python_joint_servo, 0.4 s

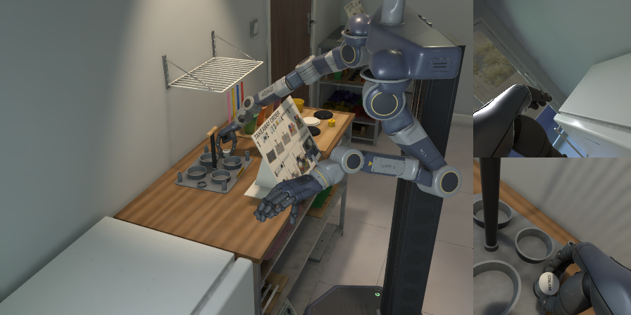R joints 52 61 -111 28 135 -26 -42, 589 -451 34, 3 21 -98, 99 -12 0, 29, tips 14 24 124, 24 68 126, 7 68 125, -10 43 56, -22 41 51. L joints -8 -32 36 135 2 -42 17, 360 388 287, 43 25 -87, -75 -43 -50, 96, tips 15 12 123, 21 -106 124, 4 -106 125, -13 -107 122, -28 -104 102. Torso joints 725. Base. Camera 348 1377 1009, 9 -87 -48, -100 -8 -5
right.servo_j([0.908, 1.066, -1.933, 0.494, 2.360, -0.449, -0.734])
right.gripper.move(0.029)
right.move_thumb(0.014, 0.024, 0.124)
right.move_index(0.024, 0.068, 0.126)
right.move_middle(0.007, 0.068, 0.125)
right.move_ring(-0.010, 0.043, 0.056)
right.move_little(-0.022, 0.041, 0.051)
left.servo_j([-0.141, -0.556, 0.632, 2.365, 0.043, -0.741, 0.299])
left.gripper.move(0.096)
left.move_thumb(0.015, 0.012, 0.123)
left.move_index(0.021, -0.106, 0.124)
left.move_middle(0.004, -0.106, 0.125)
left.move_ring(-0.013, -0.107, 0.122)
left.move_little(-0.028, -0.104, 0.102)
torso.move(0.725)
base.move(0.000, 0.000, 0.000)

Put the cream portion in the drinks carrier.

right.gripper.move(0.038)
right.move_thumb(0.014, 0.019, 0.124)
right.move_index(0.024, 0.073, 0.126)
right.move_middle(0.007, 0.072, 0.125)
right.move_ring(-0.011, 0.042, 0.056)
